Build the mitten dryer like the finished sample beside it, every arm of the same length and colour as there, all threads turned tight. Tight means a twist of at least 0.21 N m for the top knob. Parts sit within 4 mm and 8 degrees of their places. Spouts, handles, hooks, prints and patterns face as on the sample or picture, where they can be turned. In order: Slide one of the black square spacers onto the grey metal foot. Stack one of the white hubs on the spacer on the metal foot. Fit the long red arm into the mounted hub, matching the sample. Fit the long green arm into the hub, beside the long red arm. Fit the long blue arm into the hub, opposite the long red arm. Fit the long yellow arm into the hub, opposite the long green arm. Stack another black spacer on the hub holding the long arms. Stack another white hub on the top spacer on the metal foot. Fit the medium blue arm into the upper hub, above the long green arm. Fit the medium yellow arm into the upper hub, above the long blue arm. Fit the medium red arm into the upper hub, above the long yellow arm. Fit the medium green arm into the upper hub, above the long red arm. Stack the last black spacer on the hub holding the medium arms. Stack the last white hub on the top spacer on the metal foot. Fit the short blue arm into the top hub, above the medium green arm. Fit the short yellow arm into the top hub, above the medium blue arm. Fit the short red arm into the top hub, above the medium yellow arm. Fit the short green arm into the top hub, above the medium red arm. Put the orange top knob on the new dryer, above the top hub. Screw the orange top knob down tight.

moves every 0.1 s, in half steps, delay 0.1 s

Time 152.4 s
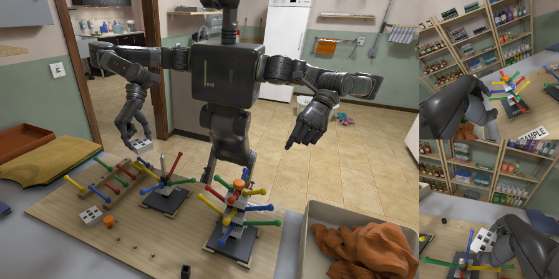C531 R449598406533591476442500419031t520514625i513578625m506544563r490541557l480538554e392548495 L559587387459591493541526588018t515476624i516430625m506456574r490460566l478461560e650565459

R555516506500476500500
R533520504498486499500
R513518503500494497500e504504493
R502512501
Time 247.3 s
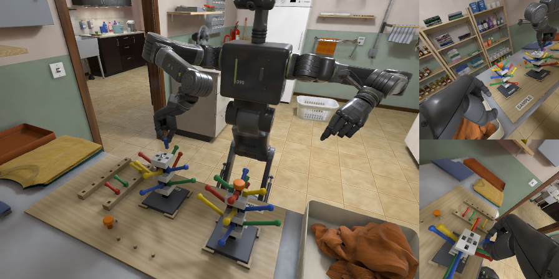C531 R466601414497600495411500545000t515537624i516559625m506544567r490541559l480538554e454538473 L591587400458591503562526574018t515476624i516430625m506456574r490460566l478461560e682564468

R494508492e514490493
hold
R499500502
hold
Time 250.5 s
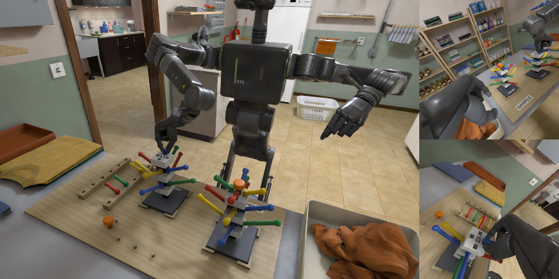C531 R465609413491599492411496545000t515537623i516559625m506544567r490541559l480538554e457539470 L591587400458591503562526574018t515476624i516430625m506456574r490460566l478461560e682564468

R496502499
hold
hold
hold
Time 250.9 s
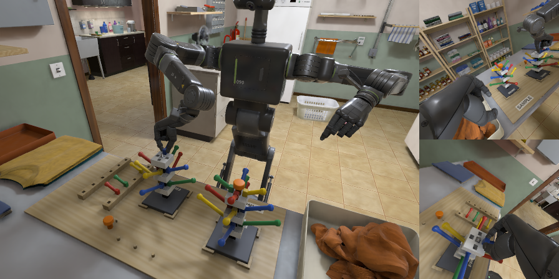C531 R465609412492599492411496545000t515537623i516559625m506544567r490541559l480538554e457539470 L591587400458591503562526574018t515476624i516430625m506456574r490460566l478461560e682564468

hold
Rt505531484i506468483l500500501
R499500502t502514495i502486495l500500501
Rt500499500i500501500l500500499
Rt500499500l500500499
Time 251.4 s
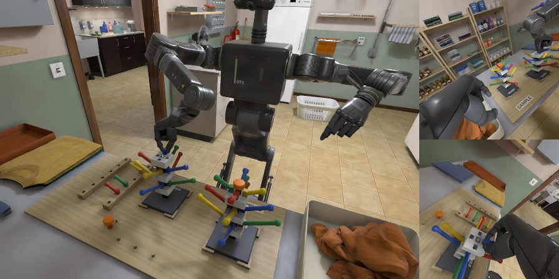C531 R465609412491599492411496545000t515537624i516559625m506544567r490541559l479538554e457539470 L591587400458591503562526574018t515476624i516430625m506456574r490460566l478461560e682564468

Rt500499500i500501500
Rt500498500i500501500
R499496502t501496500i500504500l501500501
R499490504t500490500i499509500m500499503r500500502l500500503
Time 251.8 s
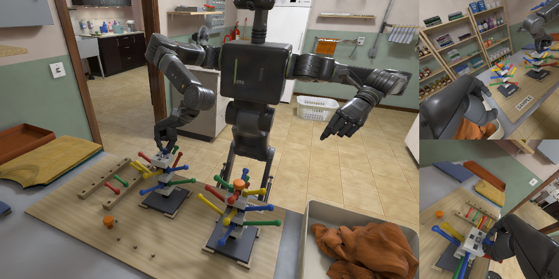C531 R465609412492599493411496545003t514534624i516562625m506544567r490541559l479538554e457539470 L591587400458591503562526574018t515476624i516430625m506456574r490460566l478461560e682564468

R499478507t500491500i499508500m500500505r500499504
R501468511500498500500t500494501i499503500m500500505r500499504l500500502
R498460519500492500500m500500504r500500504l501500502
R490458525498482499500m500500502r500501503
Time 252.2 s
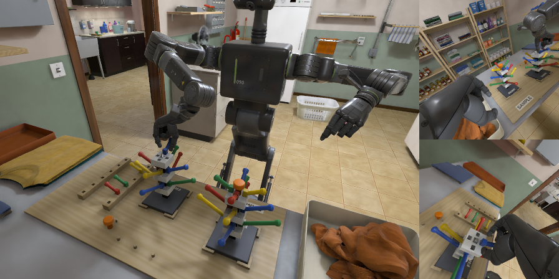C531 R465606413492599493411496545016t515525624i515570625m506543571r490540562l479538556e456537471 L591587400458591503562526574018t515476624i516430625m506456574r490460566l478461560e682564468

R475466534498466499500t500501500m500500502r500500502
R461482541500452497500r500500502l500501501e441468568
R447510545501438498500
R440534544500428497500
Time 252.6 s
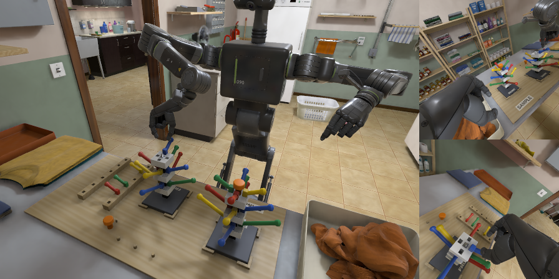C531 R461599419494599490403497524016t515525625i515569625m506543573r491540565l479538558e447531481 L591587400458591503562526574018t515476624i516430625m506456574r490460566l478461560e682564468

R439562543500426497500l500500501
R440580541500426497500l500500501e429536602
R443592541500426497500e436560603
R444596539500426497500e441576612
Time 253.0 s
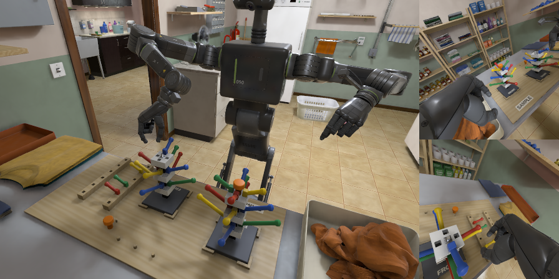C531 R449611427501599490404499473015t515525625i515568625m506543574r491540566l479539559e432535501 L591587400458591503562526574018t515476624i516430625m506456574r490460566l478461560e682564468

R441596540500428497500e454586612
R441594540500430500500e469572604
R445590535498438499500e481560583
R456584528498450499500e492542553
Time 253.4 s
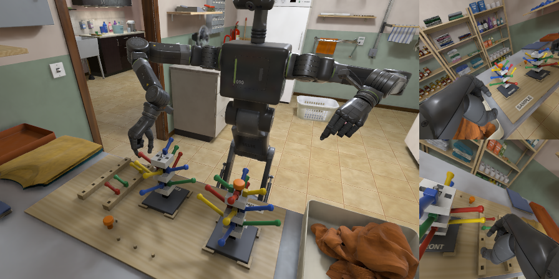C531 R438630436508599493430500429015t515525625i515568625m506543574r491540566l479539559e422550523 L591587400458591503562526574018t515476624i516430625m506456574r490460566l478461560e683564468

R470570517500466500500e498532522
R482552509500480500500e500522503
R490536502e501514493
R494522501500498500500
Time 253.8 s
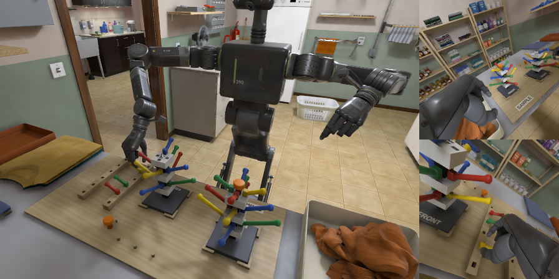C531 R432645440510599496452501412015t515525625i515568625m506543574r491540566l479539559e421557530 L591587400458591503562526574018t515476624i516430625m506456574r490460566l478461560e683564468

hold
R500500500
hold
hold
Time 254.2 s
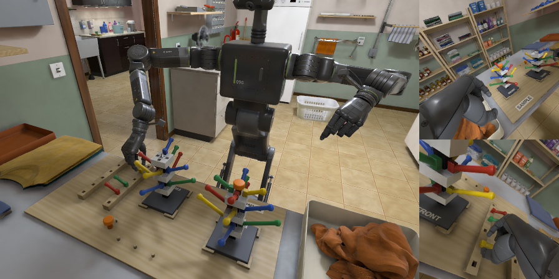C531 R431648440510599496453501412015t515525625i515568625m506543574r491540566l479539559e421558529 L591587400458591503562526574018t515476624i516430625m506456574r490460566l478461560e683564468

hold
hold
hold
R500500497
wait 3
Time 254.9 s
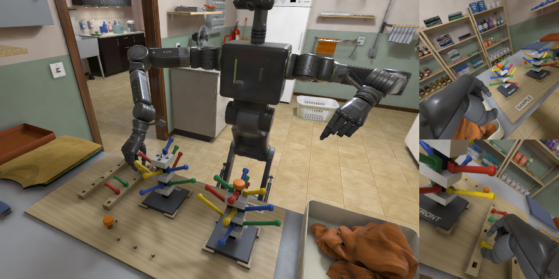C531 R431648440510599496453501412015t515525625i515568625m506543574r491540566l479539559e421558528 L591587400458591503562526574018t515476624i516430625m506456574r490460566l478461560e683564468

R500502500t500503500i500497500
R499508502t500506500i500495500
R500514503i500495500
R500516503501502498500t500505500i500495500
R500514503t500505500i500494500
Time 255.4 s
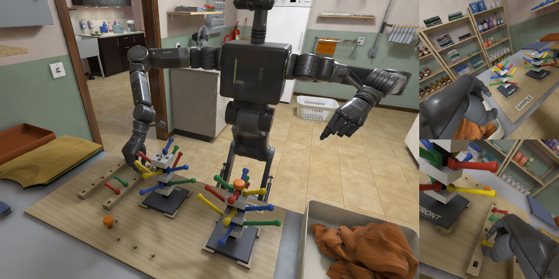C531 R431650440510599496453501412008t515531625i515564626m506543574r491540566l479539559e421559528 L591587400458591503562526574018t515476624i516430625m506456574r490460566l478461560e683564468

R499510502t500505500i500494500
R499506502t500505500i501494500
Rt500507498i501493498
Rt502522491i504479491m500500498r499500497l500501498
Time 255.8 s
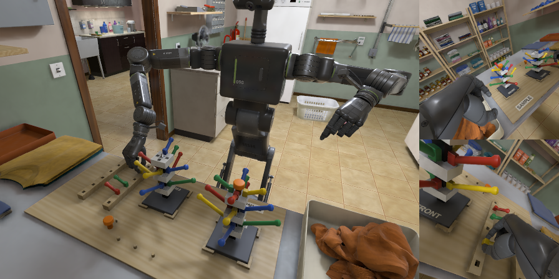C531 R431652440510599496452502412003t515534625i516560626m506543574r491540566l479539559e421560527 L591587400458591503562526574018t515476624i516430625m506456574r490460566l478461560e683564468

Rt505534482i507467481m500500497l501500497
Rt506538479i508463477r500500497
Rt505538480i507463478m500500497r500500497l501501497
Rm500500497r500500497l501500497
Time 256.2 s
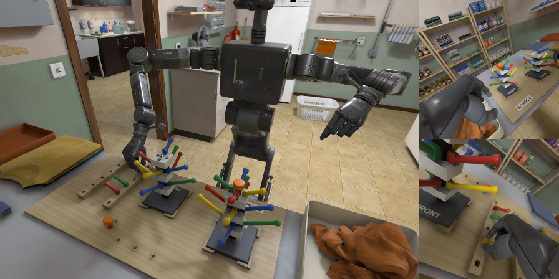C531 R431652440510599496452502412000t515536624i516558625m506543571r490540563l479539557e421560527 L591587400458591503562526574018t515476624i516430625m506456574r490460566l478461560e683564468

Rm500500497r500500497
Rm500500497r500500497l500500498
Rl501499500
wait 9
R500494500
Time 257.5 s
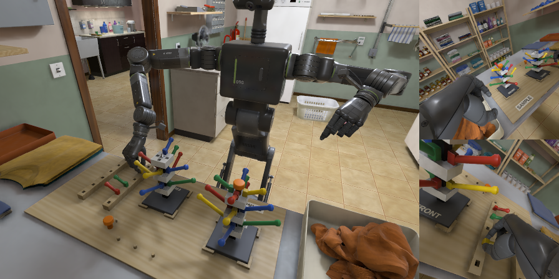C531 R431652440510599496452502412000t515536624i516558625m506544567r490540559l480538554e421560527 L591587400458591503562526574018t515476624i516430625m506456574r490460566l478461560e683564468

R499486502
R499476502
R500466500
R506450499e498490524
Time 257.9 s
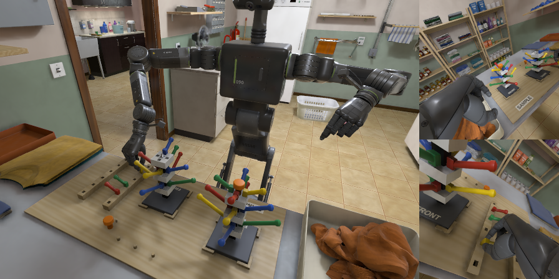C531 R431649440510599496452501412000t515536624i516558625m506544567r490540559l480538554e421559528 L591587400458591503562526574018t515476624i516430625m506456574r490460566l478461560e683564468

R510436498e498488524
R517424498e498478522
R528412494e501470514
R536402494e501468511
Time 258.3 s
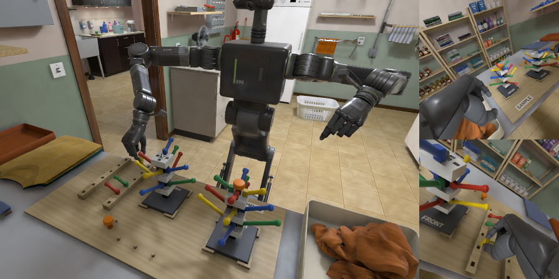C531 R434635440510599496452501412000t515536624i516558625m506544567r490540559l480538554e420556533 L591587400459591503562526574018t515476624i516430625m506456574r490460566l478461560e683564468

R540396492e503464503
R542394490
R543394492
R538404492
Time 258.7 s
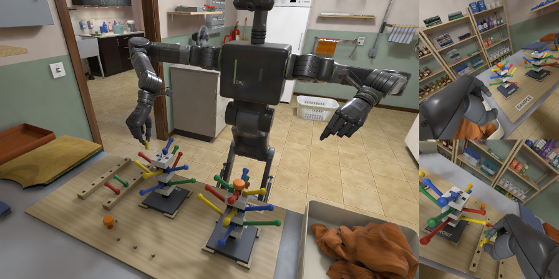C531 R442614438510599496452501412000t515536624i516558625m506544567r490540559l480538554e421549534 L591587400458591503562526574018t515476624i516430625m506456574r490460566l478461560e682564468

R532418493
R522440495501500498500
R515462497
R507480498
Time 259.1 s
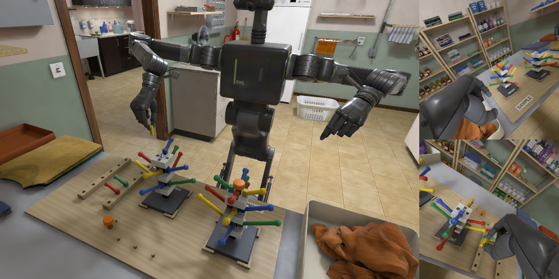C531 R448599437511599496452502412000t515536624i516558625m506544567r490540559l480538554e421544533 L591587400458591503562526574018t515476624i516430625m506456574r490460566l478461560e682564468

hold
hold
hold
hold
B504502500
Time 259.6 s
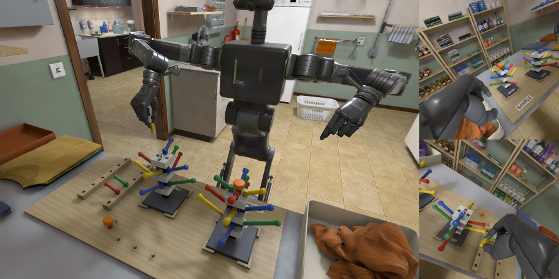C531 R449597437511599496452502412000t515536624i516558625m506544567r490540559l480538554e422543532 L591587400458591503562526574018t515476624i516430625m506456574r490460566l478461560e682564468

B515507500
B530514500
B542519499
B547521499
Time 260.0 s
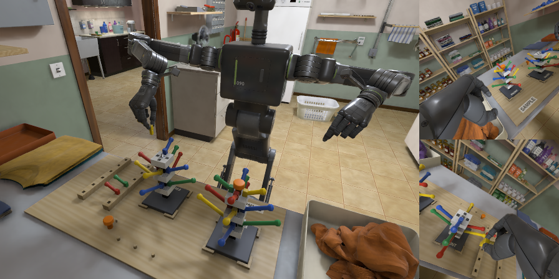C531 R449597430511599495452501412000t515536624i516558625m506544567r490540559l480538554e422543526 L591586393458591502562526574018t515476624i516430625m506456574r490460566l478461560e682564461

B545521499
B536517500
B521510500
hold
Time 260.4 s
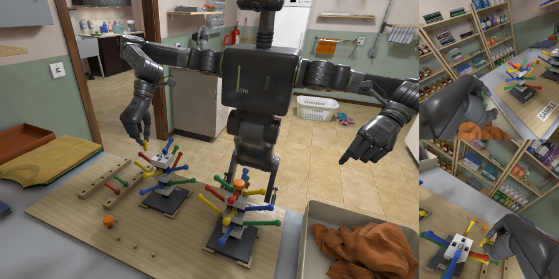C531 R449598407511599497452503412000t515536624i516558625m506544567r490540559l480538554e422543506 L591588369458591504562525574018t515476624i516430625m506456574r490460566l478461560e682564441

hold
hold
hold
hold
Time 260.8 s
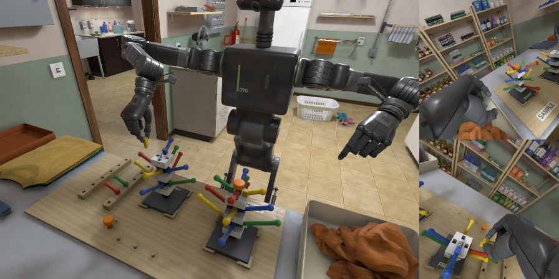C531 R449597411511599496452501412000t515536624i516558625m506544567r490540559l480538554e422543505 L591586373458591502562526574018t515476624i516430625m506456574r490460566l478461560e683565440

hold
hold
hold
hold
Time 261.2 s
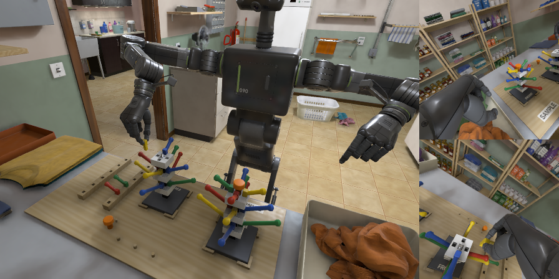C531 R449598408511599496452502412000t515536624i516558625m506544567r490540559l480538554e422543504 L591587371458591503562526574018t515476624i516430625m506456574r490460566l478461560e682564439

hold
R500498500500492500500
R503496497500482500500
R507494495500466500500
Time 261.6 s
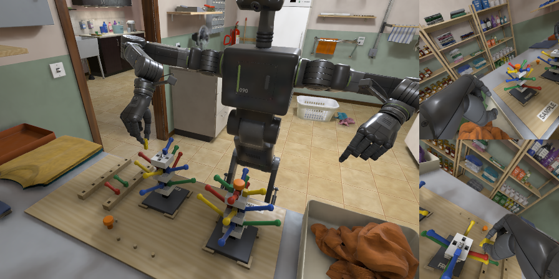C531 R449597409511599497455502411000t515536624i516558625m506544567r490540559l480538554e422543504 L591587372458591503562526574018t515476624i516430625m506456574r490460566l478461560e683564439

R511492496500450500500
R514490496499436502500
R517490496499428502500
R518488494499422502500
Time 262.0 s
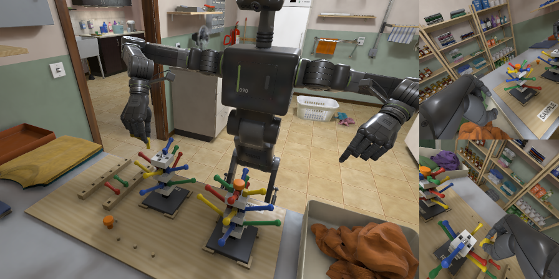C531 R452596408511599501490502400000t515536624i516558625m506544567r490540559l480538554e421544506 L591587372458591503562526574018t515476624i516430625m506456574r490460566l478461560e683564439

R518488494499420502500e502500473
R518488494499422502500
R519488495499422502500
R519490495500420500500
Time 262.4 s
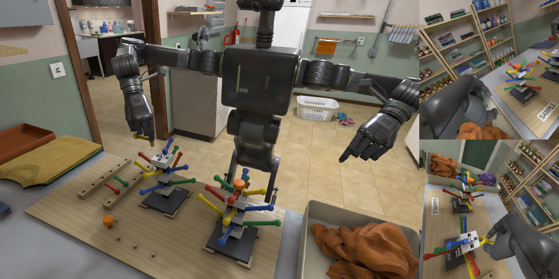C531 R455594407508600506544502410000t515536624i516558625m506544567r490540559l480538554e422545502 L591587371458591503562526574018t515476624i516430625m506456574r490460566l478461560e683564439

R519490495498420499500
R519492495498422499500e512502435
R519496495499422502500
R519500495499422502500
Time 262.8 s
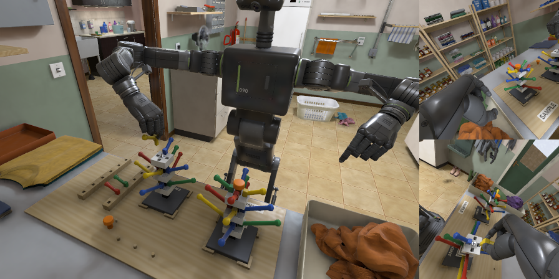C531 R459592406504600508585501447000t515536624i516558625m506544567r490540559l480538554e423547490 L591587371458591503562526574018t515476624i516430625m506456574r490460566l478461560e683564439

R518506497499422502500
R518508497498422499500e529504428
R518508497498424499500e532502430
R518508497500424500500e537504427
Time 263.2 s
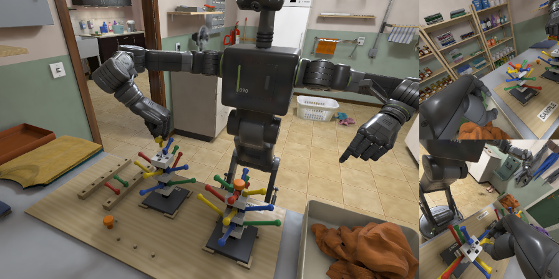C531 R463593405500600508600500500000t515536624i516558625m506544567r490540559l480538554e428548475 L591587371459591503562526574018t515476624i516430625m506456574r490460566l478461560e683564439

R518510497499422502500e539506431
R518510497497422500500e540500439
R517510498498424499500e540502442
R516510500500426500500e539500449
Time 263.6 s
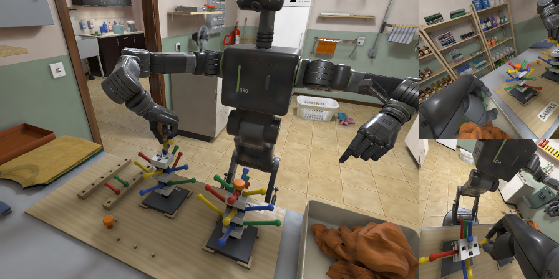C531 R467595404496600506585501553000t515536624i516558625m506544567r490540559l480538554e436549461 L591587371458591503562526574018t515476624i516430625m506456574r490460566l478461560e683564439

R513512500500432500500e537484458
R506516502500444500500e530476470
R499518504500458500500e520476485
R491522508500476500500e509488492
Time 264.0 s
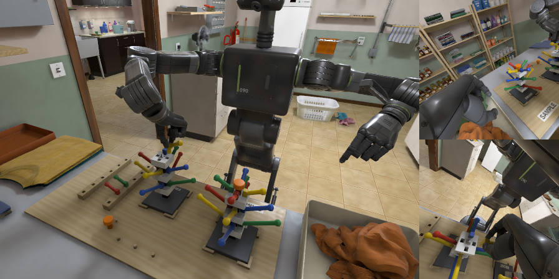C531 R469599404494600504554500584000t515536624i516558625m506544567r490540559l480538554e443546452 L591587371458591503562526574018t515476624i516430625m506456574r490460566l478461560e683564439

R488520508500490500500e502492501
R488516508e499494502
R491508505e499492504
R495504503
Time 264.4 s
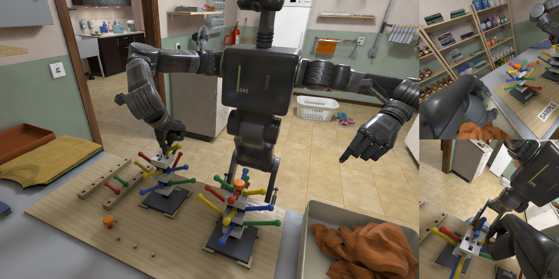C531 R467603405494600504547500588000t515536624i516558625m506544567r490540559l480538554e444544452 L591587371458591503562526574018t515476624i516430625m506456574r490460566l478461560e683564439

hold
hold
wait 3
R497498503
R496498505
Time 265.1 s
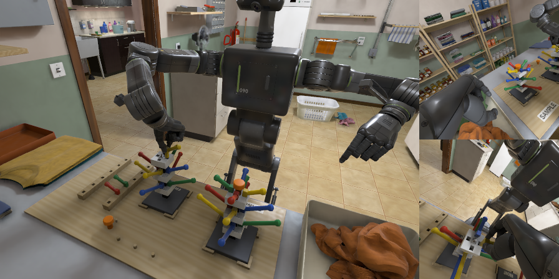C531 R467603405493600503547500588000t515536624i516558625m506544567r490540559l480538554e444544452 L591587371458591503562526574018t515476624i516430625m506456574r490460566l478461560e682564439

hold
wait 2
R500500503
R502504504503500503500
R502506504503500505500
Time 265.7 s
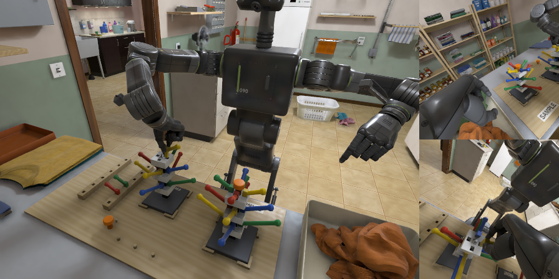C531 R467603405493600503548500588000t515536624i516558625m506544567r490540559l480538554e444544452 L591587371458591503562526574018t515476624i516430625m506456574r490460566l478461560e682564439

R500506503
R499506502
R497508503
R497510503
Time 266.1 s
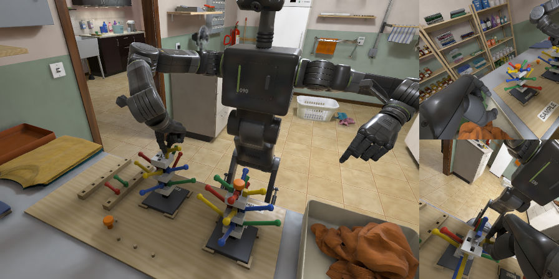C531 R467604406491599505547500588000t515536624i516558625m506544567r490540559l480538554e444544451 L591587371458591503562526574018t515476624i516430625m506456574r490460566l478461560e682564439

R497512503
R499514502
R499514502
R499516502501500498500
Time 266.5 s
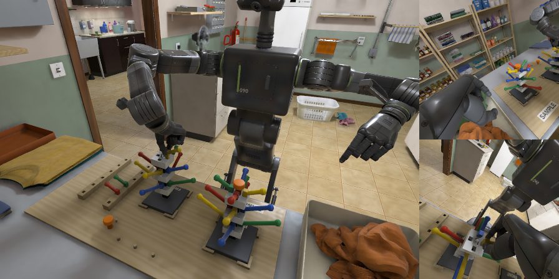C531 R467606406491599505548500588000t515536624i516558625m506544567r490540559l480538554e444545451 L591587371458591503562526574018t515476624i516430625m506456574r490460566l478461560e682564439

R496516502
R496518502
R497518503500498500500
R497518503
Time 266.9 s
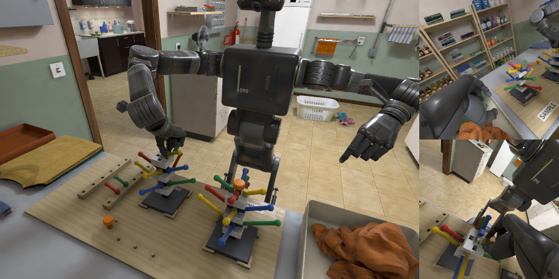C531 R467608406492600505548499588000t514536624i516558625m506544567r490540559l480538554e444547451 L591587371458591503562526574018t515476624i516430625m506456574r490460566l478461560e683564439

R497518503
R497518503
R497500500
R496498502
